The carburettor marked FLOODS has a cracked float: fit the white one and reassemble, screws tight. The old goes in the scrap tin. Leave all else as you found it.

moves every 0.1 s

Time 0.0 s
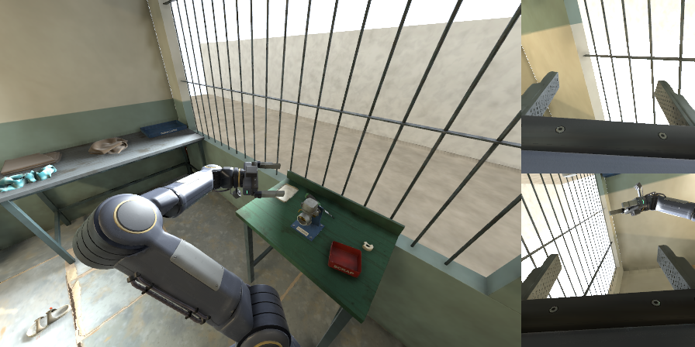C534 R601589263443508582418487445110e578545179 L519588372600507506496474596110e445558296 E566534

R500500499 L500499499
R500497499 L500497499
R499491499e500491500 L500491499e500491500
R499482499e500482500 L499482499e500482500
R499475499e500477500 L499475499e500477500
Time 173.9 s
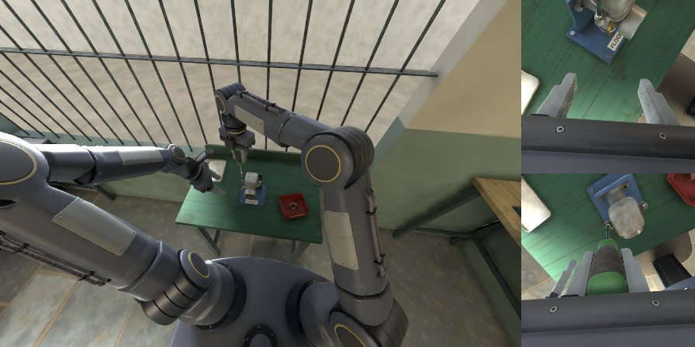C552 R482620361500600500579500439029e533554301 L462646348547587518535500406070e416543282 E509552

R501501498500559500500
R501497498500539500500
R501492498500512500500
R501492498500479500500
R500495499500453500500
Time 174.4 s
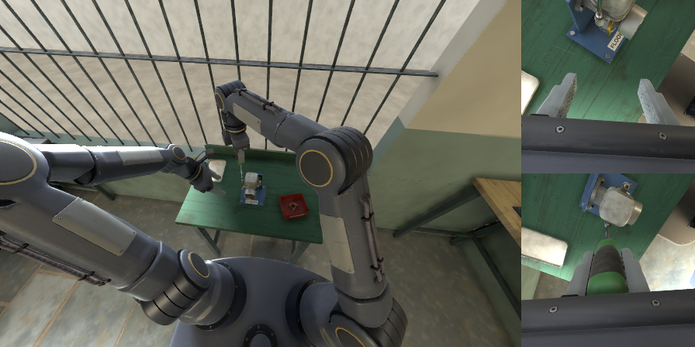C552 R482618360500600500546500411029e531553299 L462646348547587518535500406070e416543282 E509552

R501499500500441500500
R501499500500438500500
R500499499500438500500
R500499499500439500500
R500499499500438501500
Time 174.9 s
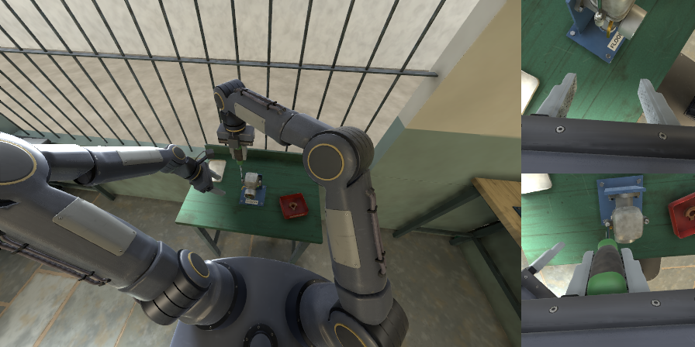C552 R482618361500600500600500498029e535555303 L462646348547587518535500406070e416543282 E509552

R501499499500438501500
R501499498500437500500
R500499498501437500500
R500499498501437500500e508508509
R500499499500438500500
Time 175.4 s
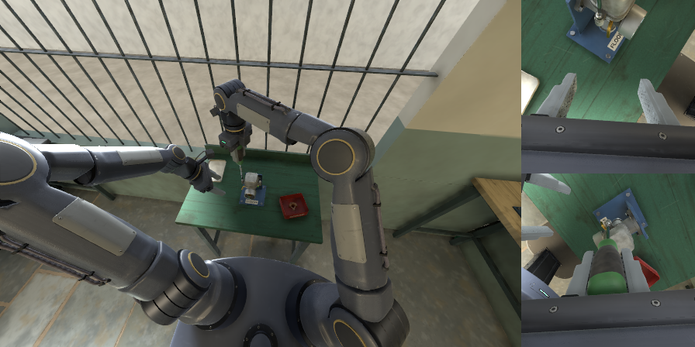C552 R481618361500600500547500588029e539557306 L462646348547587518535500406070e416543282 E509552

R501499499500438500500
R501499498500438500500
R501499497501438500500
R501499498501439500500
R501499498500438500500
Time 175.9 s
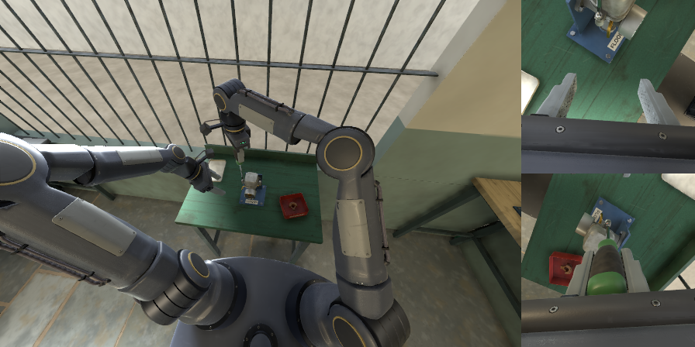C552 R481617360500600501443500582029e542560310 L462645348547587518535500406070e416543282 E509552

R501500498500438500500
R501499498500438500500
R501499499500437500500
R502499499500439500500e506510509
R502499498500443500500
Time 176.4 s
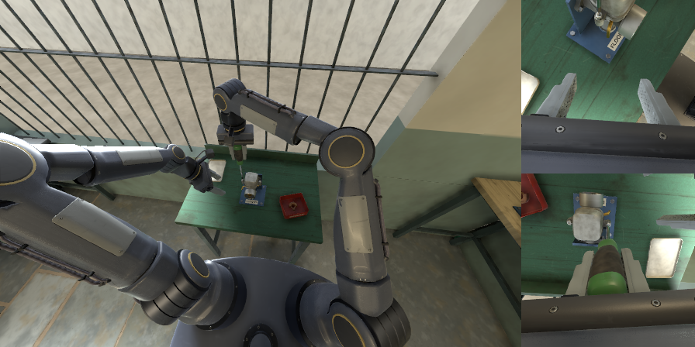C552 R482618360500600500401500486029e544564313 L462646348547587518535500406070e416543282 E509552

R501499499500463501500
R501499498500485500500
R501499499500497500500
hold
hold
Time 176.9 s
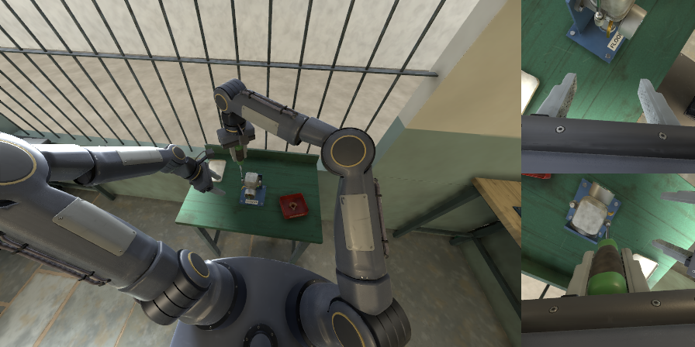C552 R482618360500600500411500455029e545566314 L462646348547587518535500406070e416543282 E509552

R501504499
R501508499500504500500
R501507499500524500500
R500502499501547500500
R500502499501559500500
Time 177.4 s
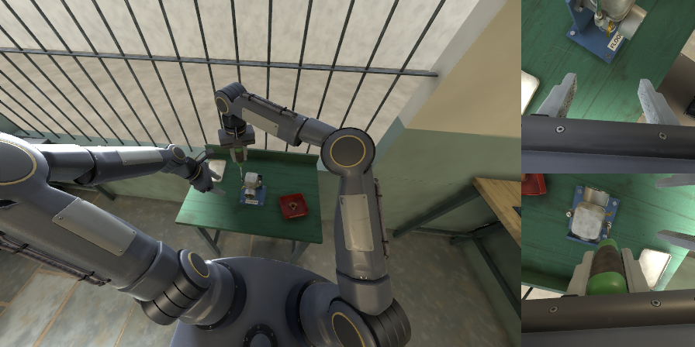C552 R482620360500600500401500484029e545565314 L462646348547587518535500406070e416543282 E509552

R500502499500563500500
R500502500500564500500
R501502500500564500500
R501502499500563500500e495495495
R501502499500564500500
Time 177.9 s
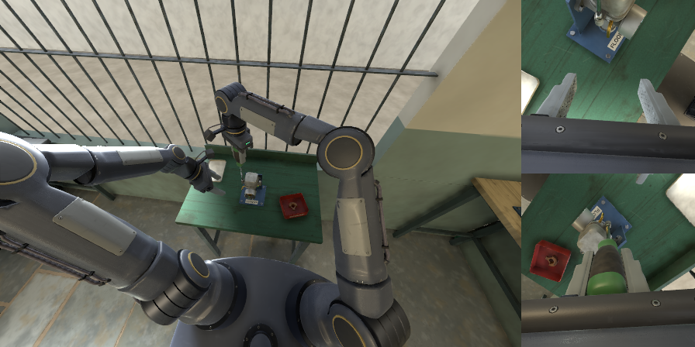C552 R481620361499600500442500581029e543561311 L462646348547587518535500406070e416543282 E509552

R501502499500562499500
R501502499500563499500
R501502499500563500500
R502502499500563500500
R502502499499563500500
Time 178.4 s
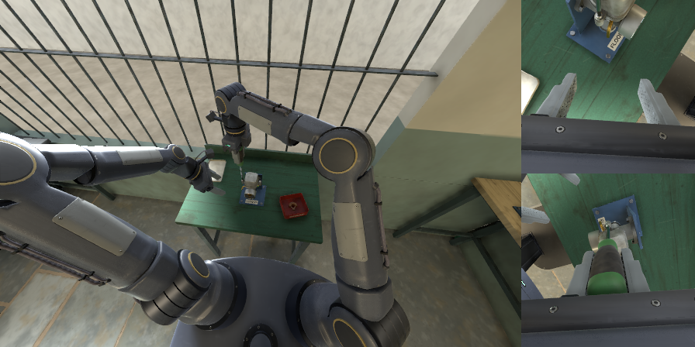C552 R481620361499600501545500590029e539557307 L462646348547587518535500406070e416543282 E509552

R501502499499564500500e493498496
R501502499499563499500
R501502498500564499500
R502502498500562500500
R502502498500563500500
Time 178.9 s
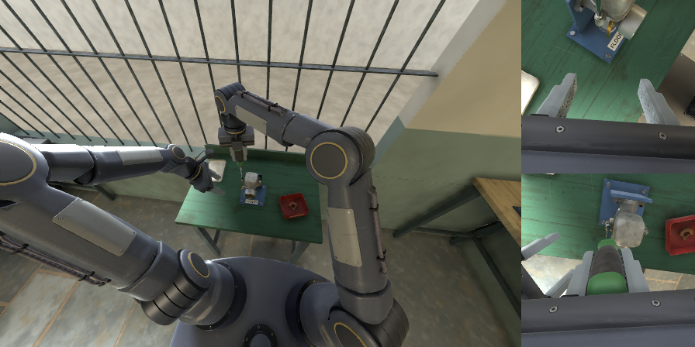C552 R482620361500600501600500499029e535555303 L462645348547587518535500406070e416543282 E509552

R501502498499562500500
R501502498499563500500
R500502498500563500500
R500501498500558500500
R500497498500539500500
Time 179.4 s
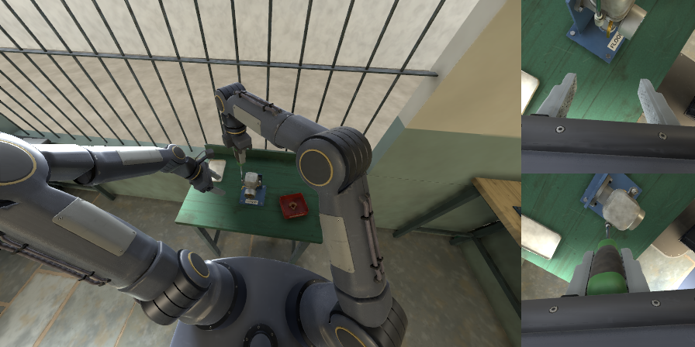C552 R482620361500600500548500412029e530553299 L462645348547587518535500406070e416543282 E509552

R501492498500513500500
R501491498500479501500
R501495499500453501500
R501499499500440500500
R500499499500439500500
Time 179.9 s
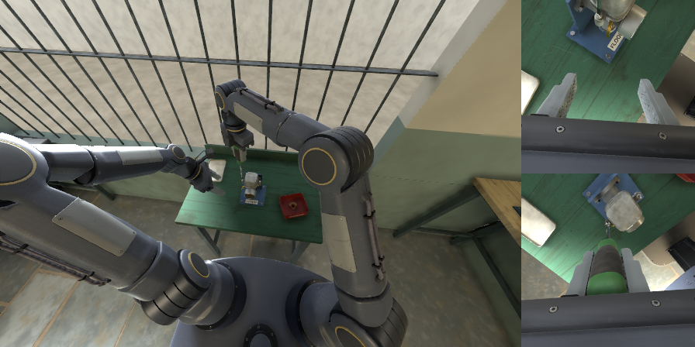C552 R482618361500600500578500437029e532553300 L462645348547587518535500406070e416543282 E509552

R500499499500438500500
R501499499501438500500e510506511
R501499499501438500500
R501499499500438500500
R500499499500438500500
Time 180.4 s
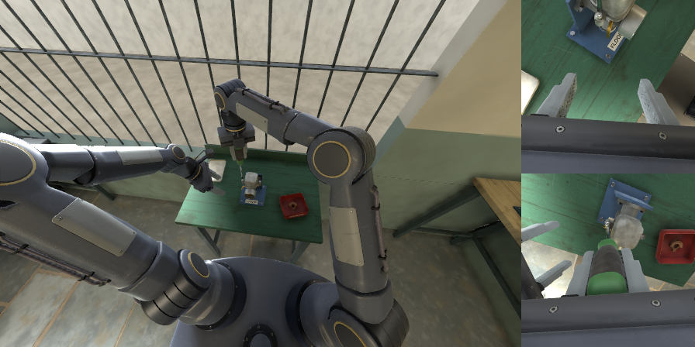C552 R482617361500600500592500540029e537556304 L462645348547587518535500406070e416543282 E509552

R500499499500437500500
R500499499500438500500
R501499498500437500500
R501499498501437500500
R501499498501438500500
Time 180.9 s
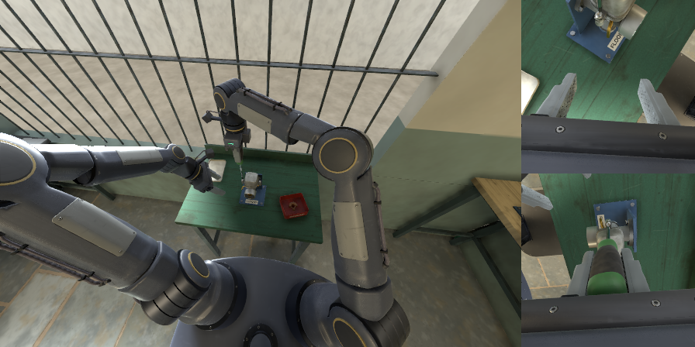C552 R482617361500600500505500600029e540559308 L462645348547587518535500406070e416543282 E509552

R500499498500438500500
R501500498500437500500
R501499499500437500500
R501499498500438500500
R501499498500438500500e507509509
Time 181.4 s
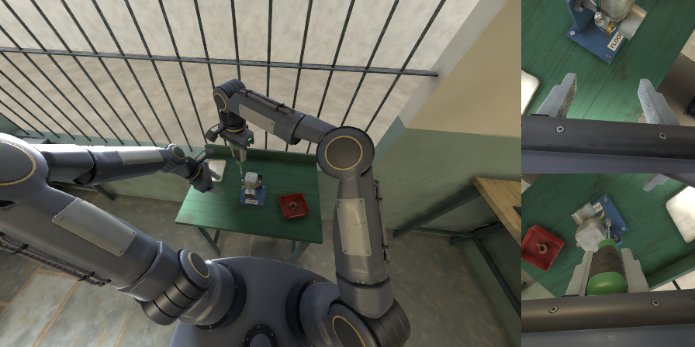C552 R481618360500600500414500550029e542562311 L462645348547587518535500406070e416543282 E509552

R501499498500438500500
R502499499500438500500
R501499499500442501500
R501499499500463501500
hold
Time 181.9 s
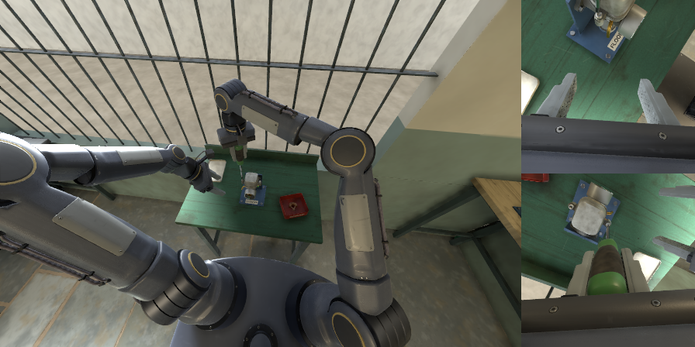C552 R482618360500600500410500457029e545565314 L462646348547587518535500406070e416543282 E509552

hold
hold
R501504498500499500500
R501509498500503500500
R501507498500524500500
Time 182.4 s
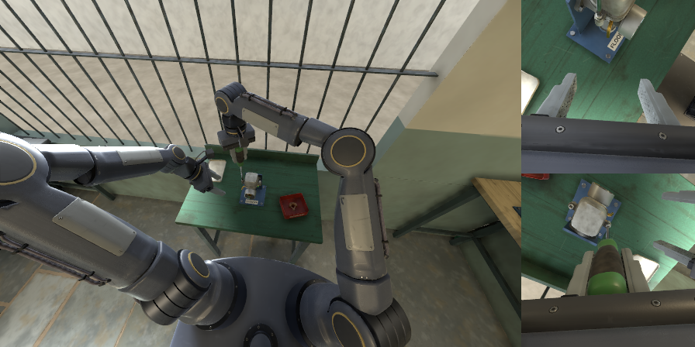C552 R482620360500600500409500459029e545566314 L462646348547587518535500406070e416543282 E509552

R500503499500547500500
R500501499500559500500
R500501499500562500500e495495495
R500501499500563500500
R500501499500563500500
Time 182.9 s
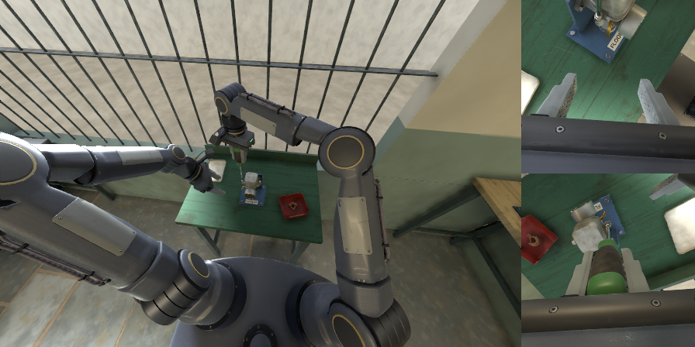C552 R481620360500600500418500557029e543562312 L462646348547587518535500406070e416543282 E509552

R501501499500563500500
R501501499500562500500
R501501499500562500500
R501501500499563500500
R501501500499563500500e493497496
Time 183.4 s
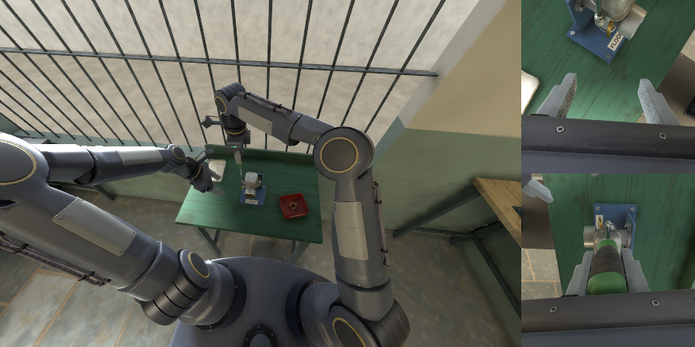C552 R481620361500600500513500599029e540559308 L462646348547587518535500406070e416543282 E509552

R501501499500562500500
R501501498500562500500
R501501499500563500500
R501501499499563500500
R501501499499561500500
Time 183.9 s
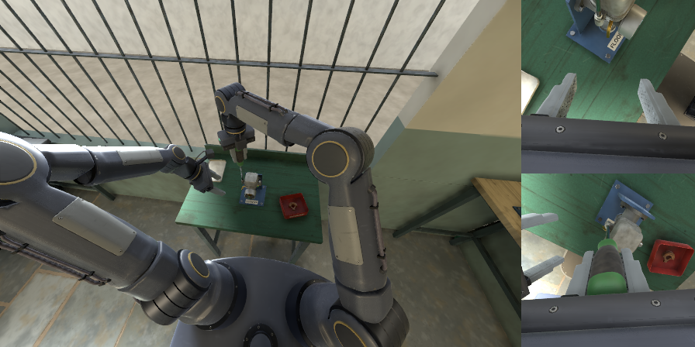C552 R482620361500600500594500534029e536556305 L462646348547587518535500406070e416543282 E509552

R502501498500563500500
R502501498500562500500
R501502498500562500500
R501501498500563500500e492498495
R501502498500563500500
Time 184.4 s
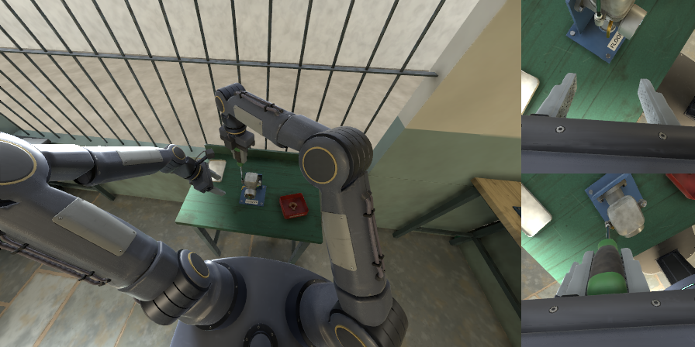C552 R482620361500600500575500433029e532554301 L462646348547587518535500406070e416543282 E509552

R501501498500560501500
R501501498500539500500
R501501498500517500500
hold
R501501499
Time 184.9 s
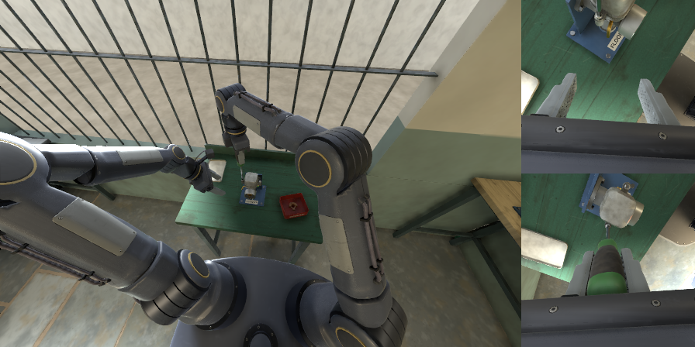C552 R482620360500600501539500408029e530553299 L462646348547587518535500406070e416543282 E509552

R501501499500505500500
R501501499500521500500
R501501498500536500500
R501501498500530500500
R501501499500515500500
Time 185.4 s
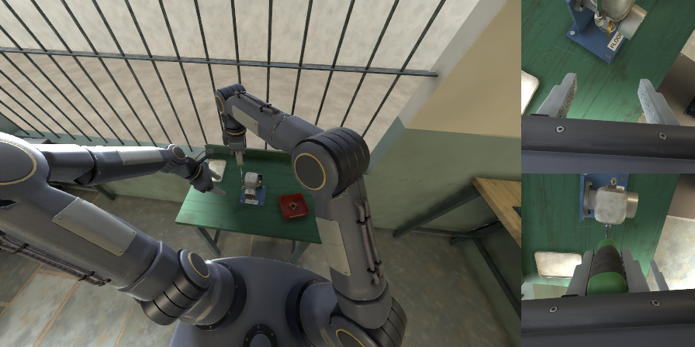C552 R482620360500600500507500400029e529552297 L462646348547587518535500406070e416543282 E509552

hold
hold
R501500499500498500500
R501498499500493500500
R501491499500493500500
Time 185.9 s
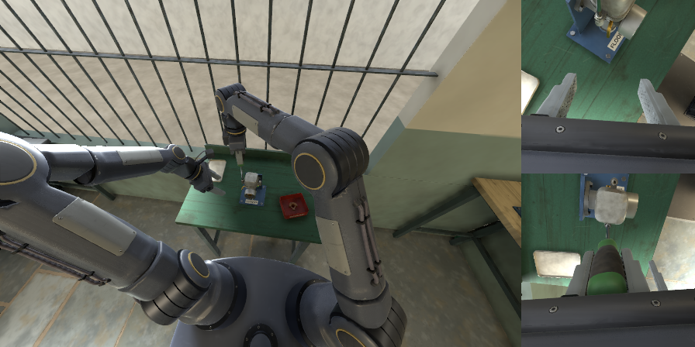C552 R482620360500600500511500401029e529553297 L462646348547587518535500406070e416543282 E509552

R501483499500493500500
R501477498500477501500
R501477498500456500500
R503480499500444500500
R504485499500441500500
